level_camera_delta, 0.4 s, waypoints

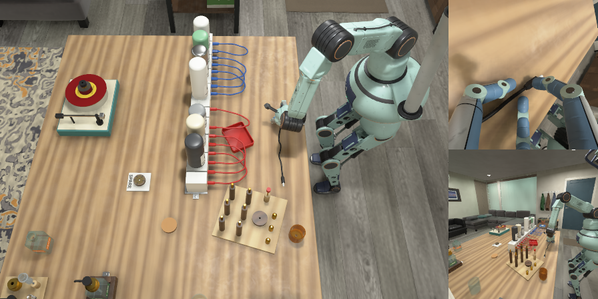R 244 1447 1016, -1 74 67, 86 -33 38, 28, tips 0 -21 147, 21 12 147, -18 10 147. Base. Camera 1469, 0 87 50, 100 0 0

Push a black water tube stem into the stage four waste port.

R500505500500500500485t500508500i494496500m508496500 B500500500
